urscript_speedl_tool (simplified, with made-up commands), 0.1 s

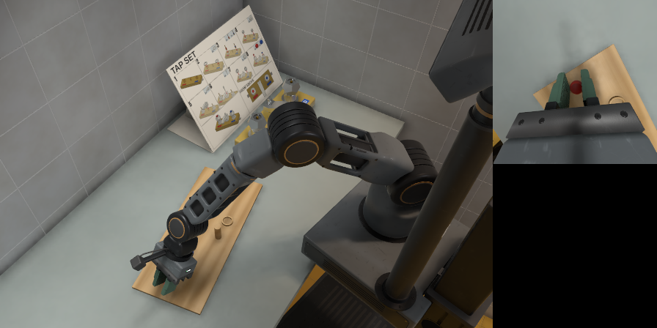R -201 1047 520, -35 87 -35, -71 0 70, 22. Base. Camera 1938, 0 76 65, 100 0 0

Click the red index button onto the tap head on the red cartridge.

speedl(in_tool([-0.089, 0.074, -0.186, -0.20, 0.00, 0.32]), a=5)
rq_move(254)
set_base([0.000, 0.000, 0.00])
